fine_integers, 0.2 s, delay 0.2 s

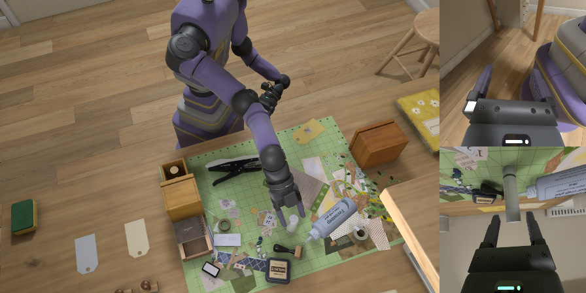R 539 -427 849, 54 -39 -75, 60 80 1, 46. L 234 6 590, -21 -93 -30, -93 28 -22, 68. Camera 590 -787 1771, -30 43 -85, 88 47 -7
53869,-42713,84880,7695,23096,-2793,4572,23421,567,58966,10737,-17180,10550,6800

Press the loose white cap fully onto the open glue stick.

51906,-41252,89780,7694,23100,-2790,6374,23414,584,58964,10727,-17181,10566,6800
